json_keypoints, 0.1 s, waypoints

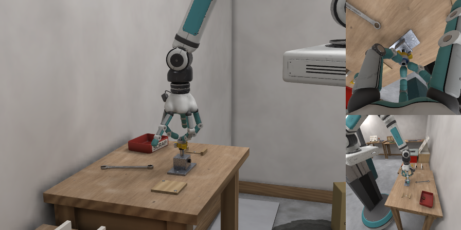R 500 215 100, 0 0 -100, -97 -25 0, 19, tips 0 -18 133, 113 -37 129, 10 14 132, -10 14 133, -113 -37 129. Base. Camera -380 1311 498, 62 -75 -22, -77 -64 -2
{"arm": {"points": [499.8, 215.8, 220.5, 518.8, 220.3, 100.5, 481.0, 210.4, 100.5], "thumb": [0.0, -17.6, 132.8], "index": [112.9, -37.0, 129.0], "middle": [10.3, 14.1, 132.2], "ring": [-10.0, 14.4, 132.8], "little": [-112.6, -36.6, 129.2]}, "base": [0.0, 0.0, 0.000]}

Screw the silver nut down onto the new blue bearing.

{"arm": {"points": [499.6, 215.3, 220.9, 518.3, 219.5, 100.9, 480.9, 210.2, 100.9], "thumb": [0.0, -17.5, 132.8], "index": [113.3, -37.1, 128.5], "middle": [10.1, 14.3, 132.3], "ring": [-9.9, 14.3, 132.9], "little": [-112.6, -36.7, 129.1]}, "base": [-0.5, -0.8, 0.000]}
